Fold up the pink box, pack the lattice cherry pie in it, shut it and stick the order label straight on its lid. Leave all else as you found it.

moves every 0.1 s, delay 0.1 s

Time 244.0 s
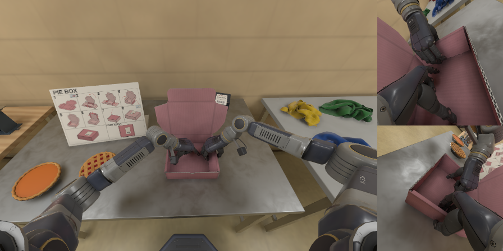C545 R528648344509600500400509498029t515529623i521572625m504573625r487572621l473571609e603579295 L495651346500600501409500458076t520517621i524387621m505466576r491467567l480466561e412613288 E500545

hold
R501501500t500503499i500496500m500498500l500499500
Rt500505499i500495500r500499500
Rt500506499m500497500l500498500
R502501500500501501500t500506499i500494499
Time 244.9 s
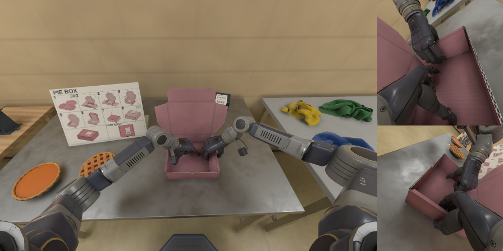C545 R528649344506600500400506498026t516530623i521571625m504572625r487571621l473568610e603581294 L495651346500600501409500458076t520517621i524387621m505466576r491467567l480466561e412613288 E500545

R503501500500500504500t501511497i499490498
R504501500500500507500t501512497i499489498
R504502500500500510500t501514496i500488497m500494498r500497499l500498500
R503502500500500511500t501514496i500487497m500493498
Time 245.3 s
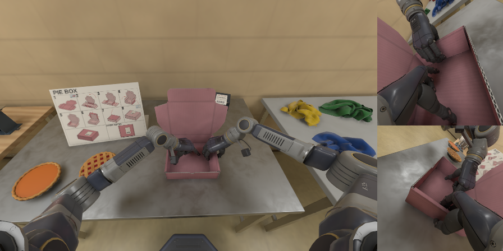C545 R528649344498600500400498498023t516533623i521570625m504571625r487570622l473568610e604584292 L495651346500600501409500458076t520517621i524387621m505466576r491467567l480466561e412613288 E500545

R503502500500501511500t501514495i500486496
R503502500500501511500t501515495i499485496m500492498
R503502500500500511500t502517494l500498499e500515489
R503502500500500511500
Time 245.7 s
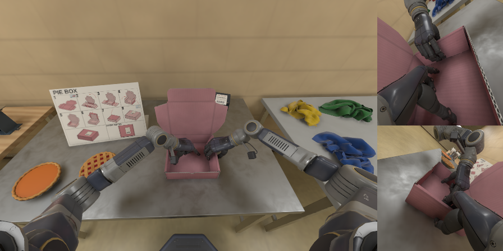C545 R529649344482598500402482498021t515534622i521569625m504570625r487570621l472568610e605592286 L495651346500600501409500458076t520517621i524387621m505466576r491467567l480466561e412613288 E500545

R502503500500501509500t502518494i500484496m501492497r501496499
hold
Rt502518494i500483495m500491497
Rt502519493i499483495m500491497r500496499
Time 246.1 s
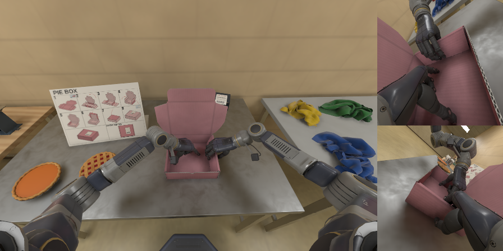C545 R529649345473596500404473498020t516535622i521569626m504569625r488570621l472568609e605596283 L495651346500600501409500458076t520517621i524387621m505466576r491467567l480466561e412614288 E500545

Rt502520493i499482495
Rt502521492i499483494r500496499
R498501500500500498500t501512496i500491497m500496498r500498500l500498500
R496501500500500492500t500501500i501500500m500501500r500501500l500501500
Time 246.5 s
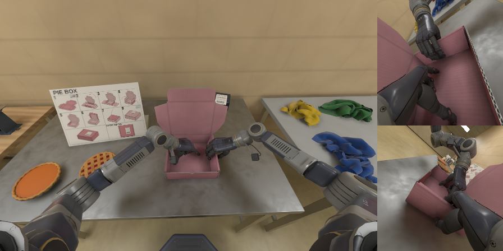C545 R529649345475597500403475498017t516536622i521567625m504568625r488568621l472567609e605595284 L495651346500600501409500458076t520517621i523387621m505466576r491467567l480466561e412614288 E500545

R494500499500501487500t500499500i500501500l500501500
R492500499500501485500e498475519
R492499499500500485500r500499500
R492498499500500484500r500498500
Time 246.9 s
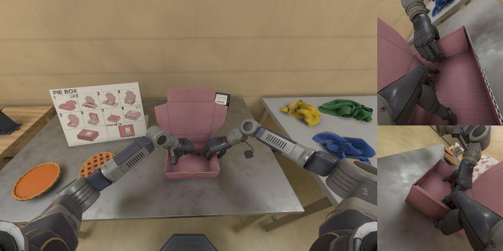C545 R528649344494600500400494499023t515531623i521569625m504569625r488569621l473568609e605588289 L495651346500600501409500458076t520517621i523387621m505466576r491467567l480466561e412614288 E500545

R493498500501500487500t500497501i500501500m500501500r500499501
Rt500505500i500498500m500499500r500496501l500498500
Rt500514497i500494499m500498500
R499499499500500500500t501522493i499491498m500495499r500497499
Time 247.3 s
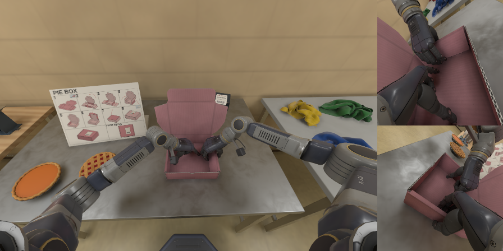C545 R527649344508600500400508499027t516527624i521569625m504569625r488567622l473567609e602580295 L495651346500600501409500458076t520517621i524387621m505466576r491467567l480466561e412614288 E500545

Rt500516495i500494499m500497499r500496499
Rt500510497i500498499m500499499r500497499
Rt500506498i500499500m500501500r500498499
R498499499500500501500t501516495i500496499m500498500r500497499
R500499499500500502500t503531487i499487496m500494498r500496499
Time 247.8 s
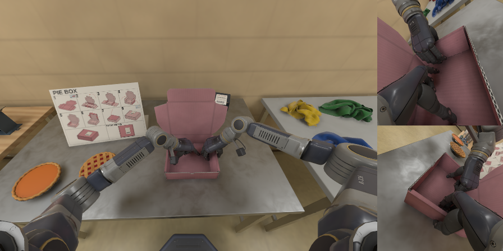C545 R527649344509600500400509499024t516528624i521567625m504567624r487565622l473566609e602580295 L495651346500600501409500458076t520517621i524387621m505466576r491467567l480466561e412614288 E500545

R502499499500500502500t505543478i499480493m500490496r501495498
R503499499500500502500r501494498
R502499499500500504500t505540478i500479492m501489496r501493498l500498500
R500498499499500508500t505536480i500479492m501489496l500497500
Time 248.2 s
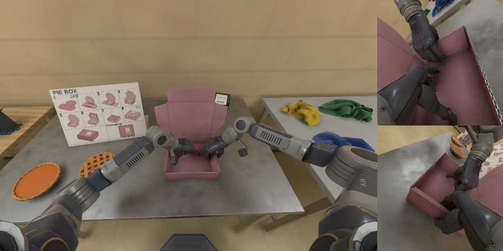C545 R529649344507600501400507499012t516537622i520564624m504564623r488564621l473566609e603581293 L495651346500600501409500458076t520518621i524388622m505466576r491467567l480466561e412614288 E500545

R498498499499500510500i499481492m500491498l500496500 Lt505495502
R498498499500500511500l500497500e503513490 Lt507496501
R499499499500500511500t505532481i498481492m500491497l500498500 Lt508497501
R499499500500500511500t505532481r500496499
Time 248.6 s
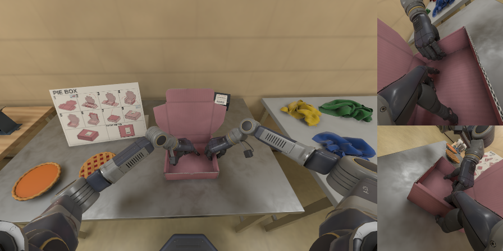C545 R529650344494600500400494498003t516542621i520560623m504560623r488561621l473563609e605587289 L495651346500600501409501458077t523519620i523389622m505466576r491467567l480466561e412614288 E500545

R499499500500500511500l500498500 Lt508498501
R499500500500501511500 Lt505497501
R498500500500501509500
Rt505531482i502481492m501491496r500495498l501496499
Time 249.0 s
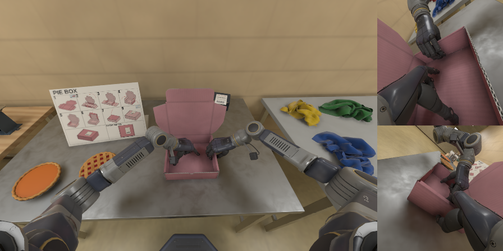C545 R529650344477597500403477498003t515542621i518559624m504560624r488561621l472564609e605594284 L495651346500600501409501458077t524520620i523389622m505466576r491467567l480466561e412614288 E500545

R498500500500501503500
hold
hold
R496499500500500498500
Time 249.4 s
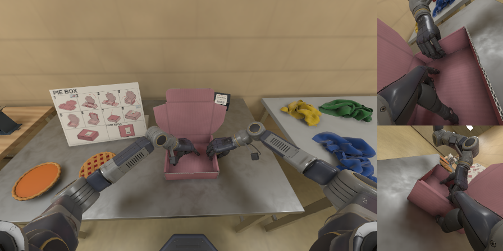C545 R529650345476597500403476497003t516542621i521559624m504560624r487561621l473563609e605595284 L495651346500600501409501458077t523519620i523389622m505466576r491467567l480466561e412614288 E500545

R495499500500497494500
R494498499501496492500
R493498499501495491500e496483516 L499503497
R493498499501494491500m500491495l499499500 L496486494
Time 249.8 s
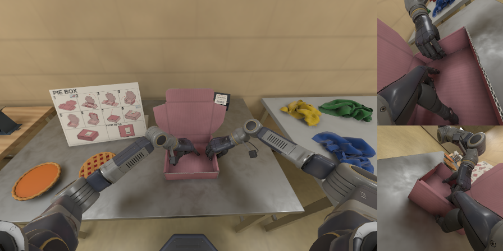C545 R529649345487599500401487491003t516542621i521560624m504560624r487559620l473561609e603588290 L495651346500600501409501458077t523520620i523389622m505466576r491467567l480466561e412614288 E500545

R493498499501495491500 L493466491499498500500t504497501
R497498498500497494500 L492453490500497500500e489484508
R499498498500499498500t502530483i499479491l501499500 L495454487501497500500
L507469478502493502500
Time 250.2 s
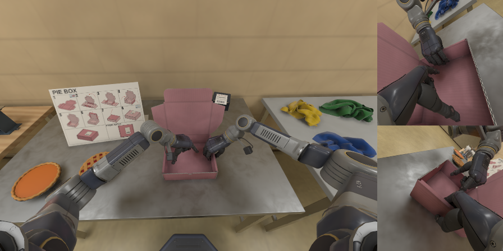C545 R528649344498600499401498485003t517542621i521561624m503559623r488558620l472560609e602584293 L492636342500600500411501455074t528517621i523389622m505466576r491467567l480466561e408609289 E500545

L521485469502487503500
L529494464503484503500
L531498463504484503500
L533499466504485503500
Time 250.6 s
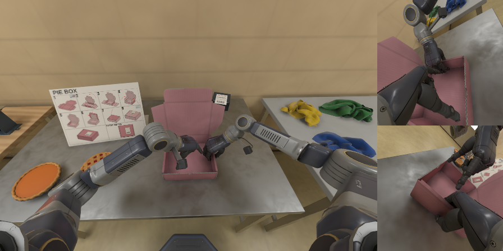C545 R528649344498600499401498485003t517542621i521561625m503559623r488558620l473559609e602585293 L501630329496600505421500439074t528517621i523389622m505466576r491467567l480466561e415611293 E500545

L536499472503487502500
L542501485502493501500e543493523
L544502497
Rt501529483m501490495 L533501502500499500500
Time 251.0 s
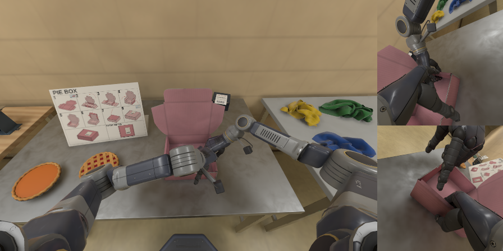C545 R528649344498600499401498485003t517542621i521561625m503559623r488558620l473559609e602585294 L516630320492599507431500428074t528517621i523389622m505466576r491467567l480466561e429610300 E500545

L518501501
L506500499
hold
hold
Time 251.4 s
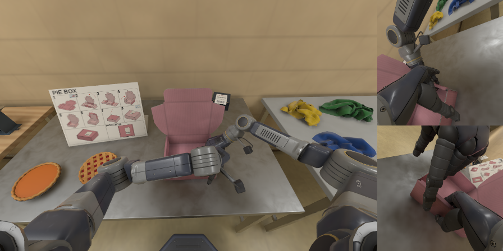C545 R527649344498600499401498485003t517542621i521561625m504559623r488558620l473559609e601584293 L526630320492599507432500427074t528517621i523389622m505466576r491467567l480466561e438608303 E500545

hold
Rt500529484 L496518499
L493534499
L494529498e487512487
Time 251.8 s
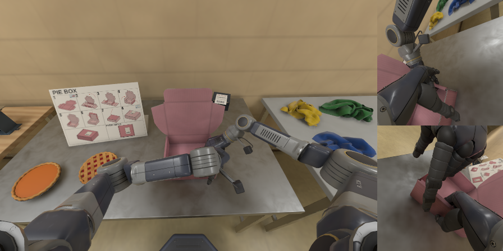C545 R527649344498600499401497485003t517542621i521561625m504559623r488558620l473559609e601584293 L525636320492599507431500427074t528517621i523389622m505466576r491467567l480466561e435612300 E500545

Rt500531483i499476490m501487494l500499500 L497516498
L499510499
L499512498m501500500
L499516498m501499502
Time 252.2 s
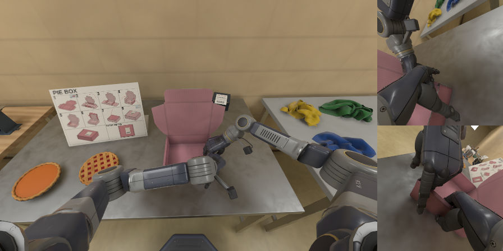C545 R528649345498600500401498485003t516542622i522560625m504559624r488558620l473558609e602585294 L524641321493599509431502427074t528517621i523389622m505466575r491467567l480466561e434613298 E500545

L498519497m501499504
L497519497m500497507
Lm499496510
Lm498495511
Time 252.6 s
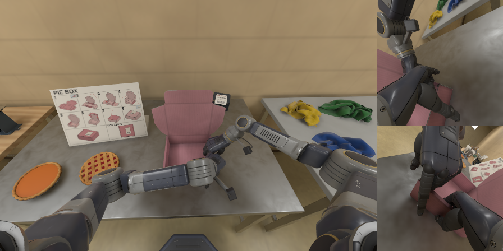C545 R528650345498600500401498485003t516542622i522560625m504559624r488558620l473558609e602585294 L525642322495599511431505427074t528517621i523389622m507467574r491467567l480466561e434614298 E500545

Rm501486492r501498500 Lm498495511
Lm498494510
L498519498
L498520498m500494507
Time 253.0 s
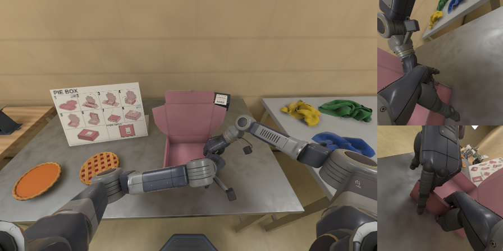C545 R528649345498600500401498486003t517542622i522560625m505559624r488558620l473558609e602585295 L525642322496599512431505427074t528517621i523389622m504466577r491467567l480466561e433614298 E500545

L498521498m502495505
L498523499m503497504
L498524499m503498503
Lm502500504
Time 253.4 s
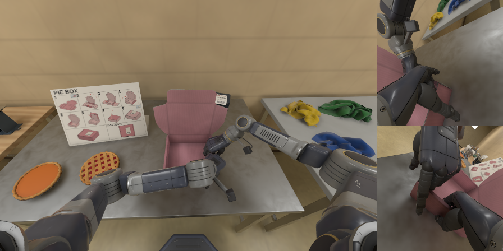C545 R528649346498600500401498486003t516542622i522560625m505559624r488558620l473558609e602585295 L525642322496599512431506428075t528517621i523389622m506465576r491467567l480466561e433615298 E500545

Lm500500505
Lm497500507
Lm496498508
Rt499526487i498481492m500488494 Lm496496508
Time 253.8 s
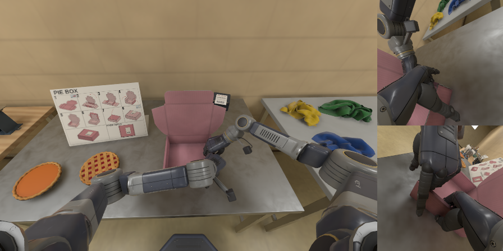C545 R528649345498600500401498485003t516542622i522560625m505559624r488558620l473558609e602585295 L525642322496599513431507428073t528517621i523389622m507468575r491467567l480466561e433615297 E500545

Rt499510496i499492498m500495498r500499500 Lm497493507
Rt500499500i500501500m500501500r500501500l500501500 Lm498493506
Rt500498500i501502500m500502500r500502500l500502500 Lm500492505
Rt500498500i501503500m500504500r500504500l500504500 Lm502493505
